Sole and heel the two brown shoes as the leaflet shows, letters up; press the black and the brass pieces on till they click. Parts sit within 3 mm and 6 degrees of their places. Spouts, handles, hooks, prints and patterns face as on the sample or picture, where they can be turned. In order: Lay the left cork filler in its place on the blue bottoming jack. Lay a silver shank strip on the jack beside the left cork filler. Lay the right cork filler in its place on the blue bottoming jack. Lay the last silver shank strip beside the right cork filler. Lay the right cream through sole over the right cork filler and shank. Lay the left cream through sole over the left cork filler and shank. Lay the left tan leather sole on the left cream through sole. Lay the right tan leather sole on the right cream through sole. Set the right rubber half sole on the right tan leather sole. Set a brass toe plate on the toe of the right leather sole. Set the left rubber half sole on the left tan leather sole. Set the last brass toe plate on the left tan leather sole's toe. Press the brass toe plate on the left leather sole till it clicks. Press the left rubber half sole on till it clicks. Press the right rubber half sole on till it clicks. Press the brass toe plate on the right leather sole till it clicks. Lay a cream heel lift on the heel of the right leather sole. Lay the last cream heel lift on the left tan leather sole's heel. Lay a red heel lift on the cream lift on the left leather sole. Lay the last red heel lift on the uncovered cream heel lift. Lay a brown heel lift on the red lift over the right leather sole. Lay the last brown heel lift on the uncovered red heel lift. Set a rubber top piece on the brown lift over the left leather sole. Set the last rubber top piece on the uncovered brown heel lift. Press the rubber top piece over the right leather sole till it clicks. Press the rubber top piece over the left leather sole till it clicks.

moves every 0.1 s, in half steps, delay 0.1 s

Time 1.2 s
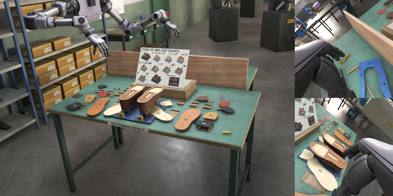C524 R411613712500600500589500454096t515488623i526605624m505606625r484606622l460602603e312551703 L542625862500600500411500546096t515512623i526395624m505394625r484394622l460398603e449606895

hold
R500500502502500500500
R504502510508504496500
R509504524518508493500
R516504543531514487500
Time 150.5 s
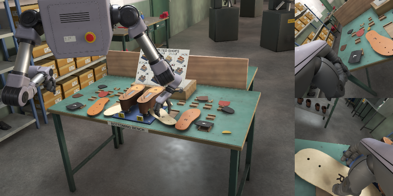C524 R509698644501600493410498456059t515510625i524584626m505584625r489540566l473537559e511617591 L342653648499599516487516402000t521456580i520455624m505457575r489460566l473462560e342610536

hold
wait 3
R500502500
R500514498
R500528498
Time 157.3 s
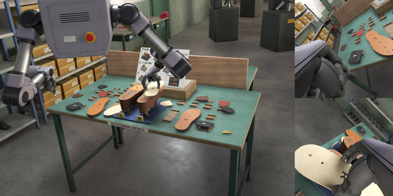C524 R492658659507600496403508524063t514508624i524585626m505588625r488543556l472540550e527606579 L342653648498599516487516402000t521456580i520455624m505457575r489460566l473462560e342610536

R466518547508530506500
R483530523506514504500
R498530506
hold
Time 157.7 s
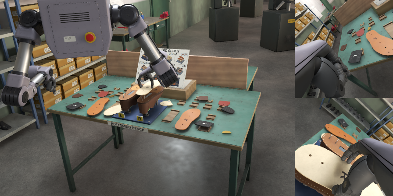C524 R485661669501600500411501545063t514508624i524585626m505588625r488543556l472540550e514615581 L342652648498599516487516402000t521456580i520455624m505457575r489460566l473462560e342610536

hold
hold
hold
R500506500
R500512500
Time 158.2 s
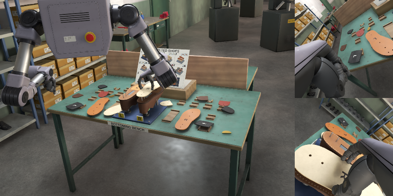C524 R485663669501600501411501545063t514508624i524585626m505588625r488543556l472540550e513616580 L342653648499599516487516402000t521456580i520455624m505457575r489460566l473462560e342610536

R500514500
R500514500
R500512502
R500508502
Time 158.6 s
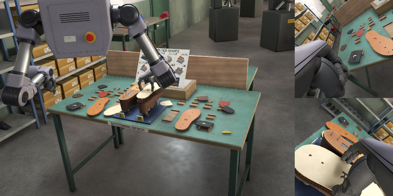C524 R485666669501600501411501545063t514508624i524585626m505588625r488543556l472540550e511616580 L342653648499599516487516402000t521456580i520455624m505457575r489460566l473462560e342610536

R502504500
hold
hold
hold
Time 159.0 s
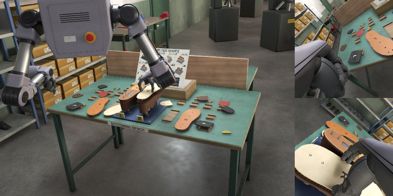C524 R485667669501600501411501545063t515508624i524585626m505588625r488543556l472540550e511617580 L342653648499599516487516402000t521456580i520455624m505457575r489460566l473462560e342610536

R500504500498500500500
R500510500
R500516500498500500500
R500518500498500500500
R500516502496500502500
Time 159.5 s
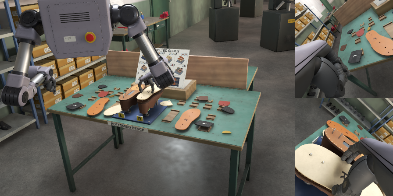C524 R485670669501600499411501545063t515508624i524585626m505588625r488543556l472540550e509618581 L342653648499599516487516402000t521456580i520455624m505457575r489460566l473462560e342610536

R502516502
R502514500498500500500
R500510500498500500500
hold
